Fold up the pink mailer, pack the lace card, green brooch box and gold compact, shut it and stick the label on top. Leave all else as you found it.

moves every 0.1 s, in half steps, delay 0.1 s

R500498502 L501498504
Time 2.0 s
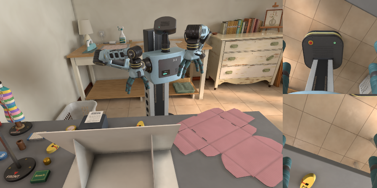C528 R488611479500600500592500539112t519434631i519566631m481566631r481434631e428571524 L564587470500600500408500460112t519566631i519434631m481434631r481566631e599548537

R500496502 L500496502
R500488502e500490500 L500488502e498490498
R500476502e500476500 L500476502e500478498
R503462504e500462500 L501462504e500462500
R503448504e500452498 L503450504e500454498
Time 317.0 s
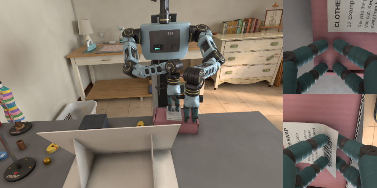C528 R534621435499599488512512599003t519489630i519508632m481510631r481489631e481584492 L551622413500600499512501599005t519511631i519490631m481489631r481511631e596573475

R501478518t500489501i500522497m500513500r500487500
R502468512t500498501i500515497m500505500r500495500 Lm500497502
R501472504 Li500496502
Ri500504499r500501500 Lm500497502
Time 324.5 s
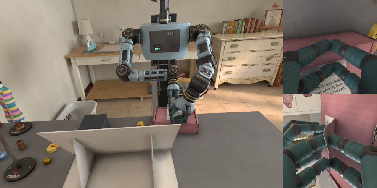C528 R535619434487547413507588547000t518491629i519504628m481506628r481493628e468592500 L532623411456590506411456513000t519507630i519494631m481499627r481510631e588578477

R500498498539500493500 L500508502r500495498
R499498496548500493500 L500510502m500497502
R499500496551500492500 Lm500496502
R499502496553500492500
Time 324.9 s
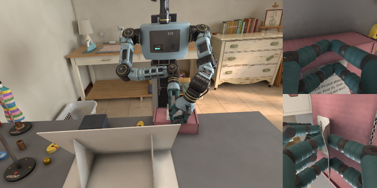C528 R535619434489564424510576564000t518491629i519504627m481506628r481493628e468591499 L532624411456590506411456513000t519507630i519494631m481500626r481511631e588578477

R499500494555500492500 L498508502
R499500494555500492500 Lr500495498
R499502494553498492500 Lm500494503
R499502496553500490500
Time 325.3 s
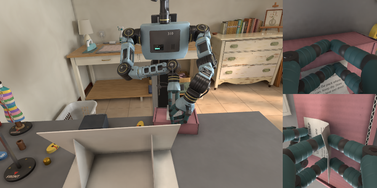C528 R535620433492586450513550586000t518491629i519504628m481506628r481493628e473588495 L532624411456590506411456513000t519507630i519494631m481500626r481512631e588578477

R499502496553500490500
R497502496553500492500
R499502496546500494500
hold
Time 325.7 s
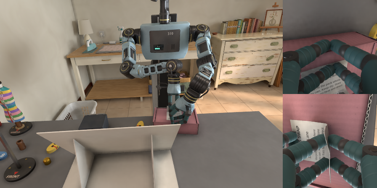C528 R535621433496596474514526595000t518491629i519504628m481506628r481493628e477585493 L532624411456590506411456513000t519507630i519494631m481500625r481511631e588578477

R500500500514500497500
hold
Lm500494503r500496498
hold
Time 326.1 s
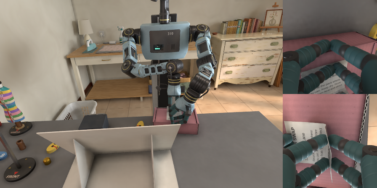C528 R535621433498599483515517597000t518491629i519504628m481506628r481493628e480582491 L532624411456590506411456513000t519507630i519494631m481500625r481511631e588578477

Rt500502500i500495498m500498499r500504499
Rt500501500i500498500m500499500r500501500 L498508502r500496499
Rt500499500i500501500m500501500r500499500 L498510502m500493503
Rt500497500i500503500m500503500r500497500
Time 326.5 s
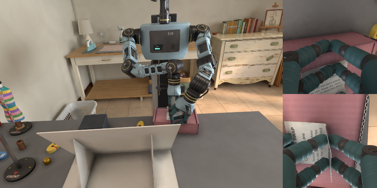C528 R535621433498599483515517597000t518491629i519505628m481507628r481492628e480582491 L532624411456590506411456513000t519507630i519494631m481500625r481511630e588578477

R498498502t500495500i500505500m500505500r500495500 Lm500493504
R499498506504500499500t500488501i500517501m500515501r500487501 L500510502
R500498512508500499500t500489501i500520501m500514502r500487502
R501498516510500498500t500491501i500521501r500489502
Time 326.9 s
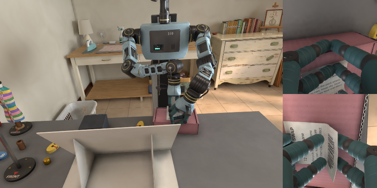C528 R535621433498599484515516598015t518483630i519514630m481515629r481485629e480583491 L532624411456590507411455513000t519507630i519494631m481500625r481511630e588578477

R502496520510500498500t500496501i500519501m500506502r500494502
R502494524508500499500t500498501i500518501 Lr500496499
R503494526i500515501m500502501r500498501 L500510502498500498500r500495499
R503494528 Lt500499499m500493504
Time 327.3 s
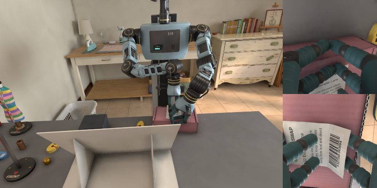C528 R535621437499599489514511598038t518476631i519531631m481524631r481477631e479583492 L532624411456589507411455513000t519507630i519494631m481500624r481513631e588578477

R502498524i500498501
R503500518i500491500
R502500510502500500500i500490500
Ri500493500 Lm500494505r500494499
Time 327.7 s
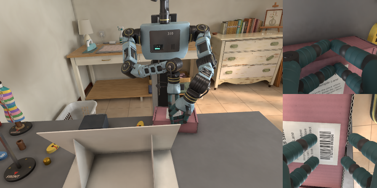C528 R536621440499599489515511598036t518476631i519528631m481524631r481476631e479584493 L532624411456589506411455513000t519507630i519494630m481500624r481513631e588578477

hold
hold
Lm500494504
Lr500493498
R500502498
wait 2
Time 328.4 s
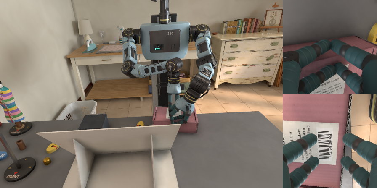C528 R536621440499599490514510598032t518476631i519525631m481524631r481476631e479584493 L532624411456589506411455513000t519507630i519494630m481501625r481513631e588578477

Lt500498500
Lm500494504
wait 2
R498494500508502499500t500505500i500495500m500495500r500505500 L498478502t500501500i500500499m500491505r500496499
R500488498516502499500 L502448502500502498500t500516502i500485502m500475507r500511501
R499484492518502499500t500505500i500495500m500495500r500505500 L524428498t500526502i500468502m500459507r500528501
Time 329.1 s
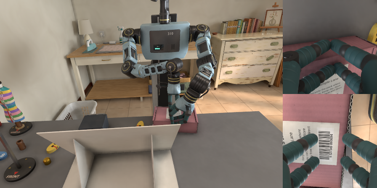C528 R536621439499600492515508599028t518478631i519523631m481522631r481478631e479584492 L532623411456590507411456513000t519508631i519493630m481498627r481512631e588578477

R497484484516500497500t500505500i500495500m500495500r500505500 L552422496t500529500i500464500m500460502r500533500
R495488472510500498500t500504500i500495500m500495500r500505500 L580432495t500524499i500473499m500472500
R492496459t500506498i500490497m500490497r500509497 L599444494i500486498m500486498r500513498
R492506455t500502500i500497500m500498500r500502500 L611456494m500495499r500504499e569492497
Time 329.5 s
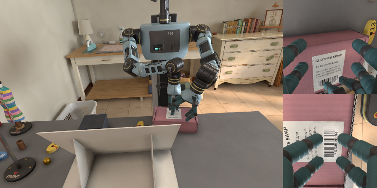C528 R535619436500600500515500599017t518484631i519517631m481516631r481484631e482580490 L540612410457590506411456514063t519539632i519460632m481458632r481542632e592577476

R492516459 L618464498
R495526474t500499501 L620470502m500501500
R496532489 L621474506
R498526498 L622476508t500499500
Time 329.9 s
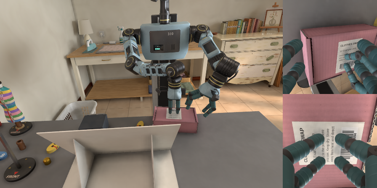C528 R535622430500600501515499599013t518485631i519515631m481514631r481485631e486576488 L559606410456590506411456514071t519544631i519457631m481456631r481544631e604577477

L616478509r500499500
L585484507m500501500
hold
Rt500499501 Lr500499500
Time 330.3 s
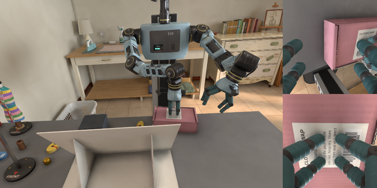C528 R534623430500600500515500599012t518486631i519515631m481515631r481486631e486576488 L576603411456590506411456514070t519543631i519457631m481456631r481544631e614576479

Rt500498501
Rr500498501
hold
Rt500497501
Rr500497501
L498500500
Rt500497502r500497502
hold
Rt500496502r500497502
hold
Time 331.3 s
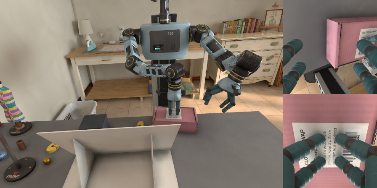C528 R534623430500600500515500599013t519486631i519515631m481515631r481486631e486577488 L577603411457590507411456514070t519543631i519457631m481457631r481543631e615576479

hold
Rt500483501i500512500m500512500r500483501
Rt500469500i500524500m500524500r500468499
Rt500464499i500523500m500523500r500463498
Rt500466497r500465497
Rt500476496r500475496
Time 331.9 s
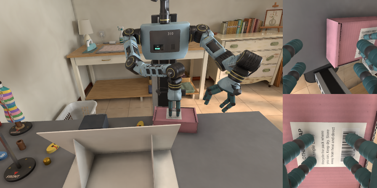C528 R535623430500600499515501599057t519461631i519535632m481534632r481460631e486577488 L577603411457590507411456514070t519543631i519457631m481457631r481543631e615576479

Rt500485497
Rt500508502i500494500m500494500r500509502
Rt500526502i500479497m500479497r500532501
Rt500537499i500464490m500464490r500548495
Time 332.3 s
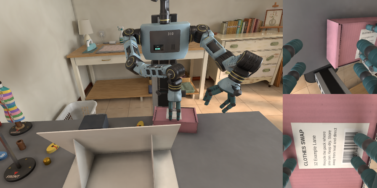C528 R535624429500600501515499599078t519444628i519539631m481539631r481444628e486576488 L577603410457590507411456514070t519543631i519457631m481457631r481543631e615576479

Rt500537495i500462486m500462486r500550489
Rt500519497i500480492m500480492r500529493 L498500500
Rt500498502i500504502m500504502r500502501
Rt500479506i500534510m500533510r500474507
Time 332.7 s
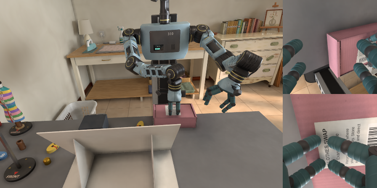C528 R534624429500600500515500599002t519483626i519502621m481503622r481490624e486577488 L577603410457590507411456514070t519543631i519457631m481457631r481543631e615576479

Rt500472505i500536510m500535509r500471507
R496506501t500469503i500528505r500474504
Rt500473501m500516501r500481501
Rt500480499i500508500m500510500r500485500
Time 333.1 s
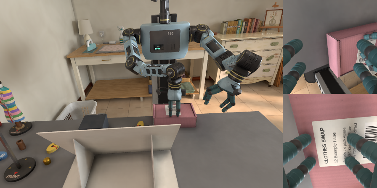C528 R535623430500600500515500599053t519464631i519533631m481533631r481469631e486577488 L577603411457590507411456514070t519543631i519457631m481457631r481543631e615576479

Rt500503500i500504500r500482501
Rt500511500m500505500r500480501
Rt500513500i500503500m500499500r500480501
Rt500507500r500492500
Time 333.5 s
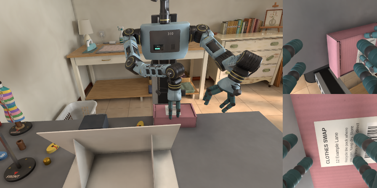C528 R535623430500600500515500599068t519456631i519540631m481542631r481457631e486576488 L577603410457590507411456514070t519543631i519457631m481457631r481543631e614576479

Ri500501501m500496500r500505500
Rt500502500m500495500r500509500
Re487488494
Rt500503500m500495500e472466483
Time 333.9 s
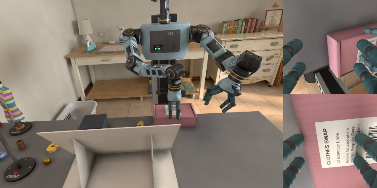C528 R535623429500600501515499599065t519459631i519540631m481542631r481456631e486576488 L577603410457590507411456514070t519543631i519457631m481457631r481543631e615576479

Ri500501501e463448476
Rt500503501e465436474
Rm500496501e471430475
Re479424477
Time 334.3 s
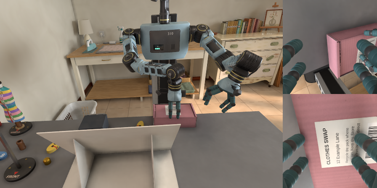C528 R535623430500600501515499599063t519460631i519540631m481540631r481460631e482569485 L577603410457590507411456514070t519543631i519457631m481457631r481543631e615576479

Rt500503500i500500501e488422482
R496508503e499420486
Re510418490
Re517422495
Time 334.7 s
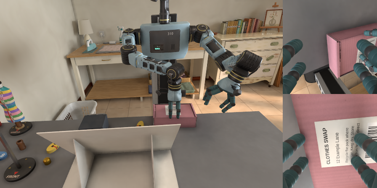C528 R535623430500600501515499599063t519460631i519540631m481539631r481460631e480557482 L577603410457590507411456514070t519543631i519457631m481457631r481543631e615576479

R495508497498502500500e520442498
R496510491e519476503
R496510480t500503500
R496510470m500496500
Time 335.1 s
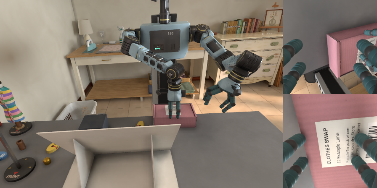C528 R535623429500600501515499599064t519461631i519541631m481540631r481460631e482546481 L577603411457590507411456514070t519543631i519457631m481457631r481543631e615576479

R497510460i500496500
R496510456t500499500i500494500
R497510454t500498500i500493500m500493500
R497508452i500491500m500492500
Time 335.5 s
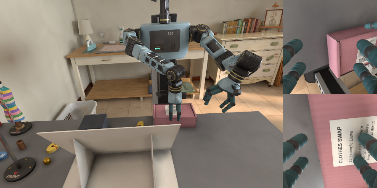C528 R534623423501600502515498599065t519463631i519545631m481543631r481460631e491551482 L577603411457590507411456514070t519543631i519457631m481457631r481543631e615576479

R497508464i500491500m500491500e603544538
Ri500490500m500491500e570530528
Ri500490500m500491500
Ri500490500m500491500
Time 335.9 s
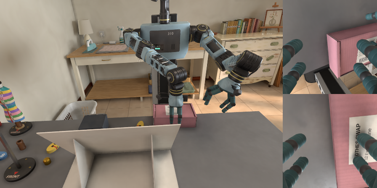C528 R534623418501600503516497599065t519461631i519543631m481541631r481460631e503556486 L577603411457590507411456514070t519543631i519457631m481457631r481543631e615576479

Ri500490500m500491500
Ri500490500
Ri500490500m500491500
R499508496i500490500e489498498
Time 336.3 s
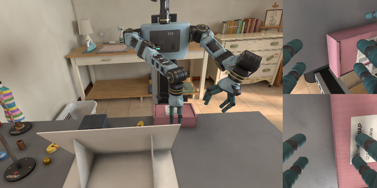C528 R534623418501600502515498599063t519461631i519541631m481540631r481460631e504556487 L577603411457590507411456514070t519543631i519457631m481457631r481543631e614576479

R498498502494500501500e441478478
R499484514492500501500e406456467
R500472522490498502500e399442472
R502466542482496501500i500498500m500497500e390430478 Le498498500
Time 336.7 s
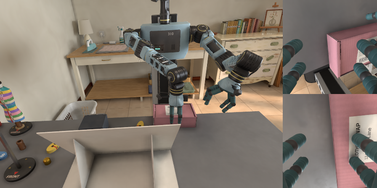C528 R534623419500600502516498599057t519461631i519535631m481535631r481460631e498553484 L577603410456590507411456514070t519543631i519457631m481457631r481543631e615576479

R504468575478494502500i500505500m500504500e392420488
R505476603472492501500i500507500m500507500
R507482623466492502500
R507490633464490503500i500504500
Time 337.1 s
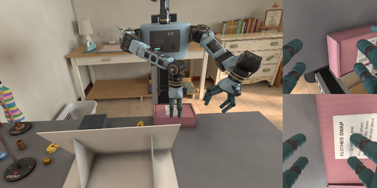C528 R535618426498599489513511599058t519461631i519535631m481535631r481460631e480541481 L577603410457590507411456514070t519543631i519457631m481457631r481543631e615576479

R505502627468492504500
R504518607474492503500e492456510
R502538567482494501500e509486502
R499550529
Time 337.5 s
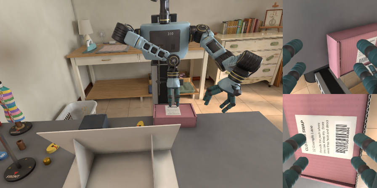C528 R536618445498595470508530595061t519461631i519539631m481539631r481460631e473529483 L577603410457590507411456514070t519543631i519457631m481457631r481543631e615576479

R497542494
R495524472500500500500
R495510460
R494502456
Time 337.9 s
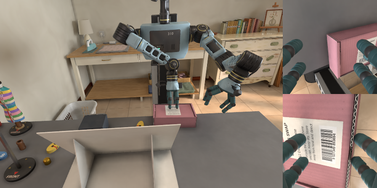C528 R536625446498594466507534594062t519461631i519539631m481539631r481460631e475532482 L577603410457590507411456514070t519543631i519457631m481457631r481543631e615576479

R494500454
R494500456
R495500460
R496496468
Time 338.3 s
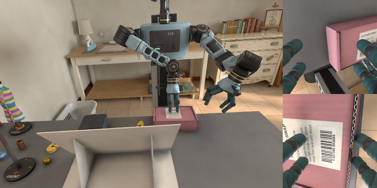C528 R535625439498594466507534594062t519461631i519539631m481539631r481460631e475534482 L577603410457590507411456514070t519543631i519457631m481457631r481543631e615576479

R498488488
R499474504
R499452506e495472505
R498442500e493466507
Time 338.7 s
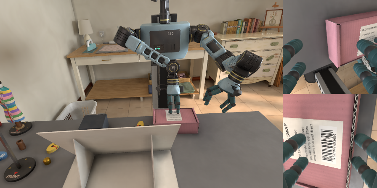C528 R535623436498594466507534594062t519461631i519539631m481540631r481460631e475534482 L577603410457590507411456514070t519543631i519457631m481457631r481543631e615576479

R497450496
hold
hold
hold
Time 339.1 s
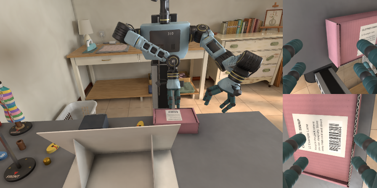C528 R535616435498594466507534594062t519461631i519539631m481540631r481460631e474529483 L577603410457590507411456514070t519543631i519457631m481457631r481543631e615576479

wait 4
R499498504
hold
hold
hold
R494504477504500499500
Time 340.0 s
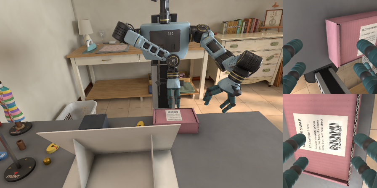C528 R535615436498594466507534594062t519461631i519539631m481540631r481460631e474529483 L577603410457590507411456514070t519543631i519457631m481457631r481543631e615576479

R488510456506498499500
R487518452506498499500
R489524463
R494526481
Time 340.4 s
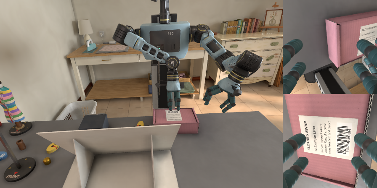C528 R534617430498595469506531595062t519461631i519539631m481540631r481460631e474534482 L577603410457590507411456514070t519543631i519457631m481457631r481543631e615576479

R496526491500500500500
R498518488
R496510480
R497508474
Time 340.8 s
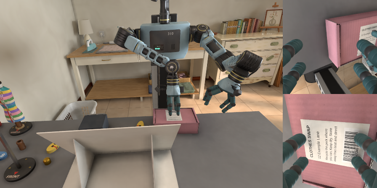C528 R534620427498595470506530595063t519461631i519540631m481540631r481460631e475537481 L577603411457590507411456514070t519543631i519457631m481457631r481543631e615576479

R496508468
R496508466
R494508469i500496501
R496508476m500499501
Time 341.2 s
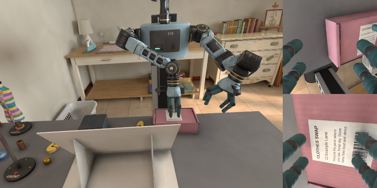C528 R533620423498596471506529596065t519461631i519542630m481540631r481460631e477539481 L577603411457590507411456514070t519543631i519457631m481457631r481543631e614576479

Ri500495502
Ri500494502
Rm500497501
hold
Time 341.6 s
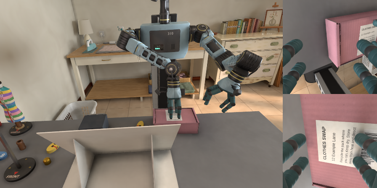C528 R533620421498596471506529596063t519461631i519540631m481542631r481460631e478540481 L577603411457590507411456514070t519543631i519457631m481457631r481543631e614576479

Ri500495501m500496501
R496494499t500490500i500506501m500506501r500491501
R493466503i500507500m500508500r500491500e489468504
R474442515494504499500i500509500m500509500
R442430529495510497500i500506499m500505499
R410432543495516495500
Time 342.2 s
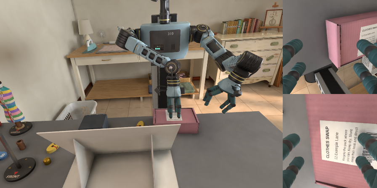C528 R532617421498595470507530595077t519452631i519546632m481547632r481453631e476536481 L577603410457590507411456514070t519543631i519457631m481457631r481543631e614576479

R387442548497520493500i500501499m500500499e387442537
R377448547497522493500m500499500
R373450548499522492500
R373450550499522492500
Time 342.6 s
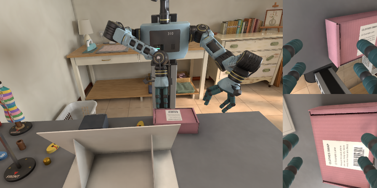C528 R517607427499594467517533593081t519451631i519549631m481549631r481451631e459526486 L577603410457590507411456514070t519543631i519457631m481457631r481543631e615576479

R371450551499522494500e386472576
R392458545499520494500e411480568
R430472529
hold
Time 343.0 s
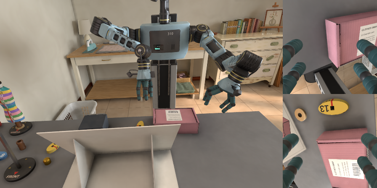C528 R497599434499594466529533590081t519451631i519549631m481548631r481451631e441521498 L577603410457590507411456514070t519543631i519457631m481457631r481543631e615576479

hold
hold
hold
hold
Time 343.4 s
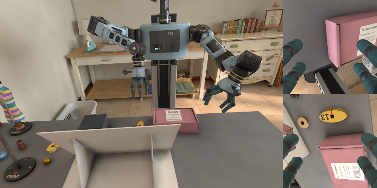C528 R493598435499594466531533589081t519451631i519549631m481548631r481451631e437520500 L577603410457590507411456514070t519543631i519457631m481457631r481543631e615576479

hold
hold
hold
hold
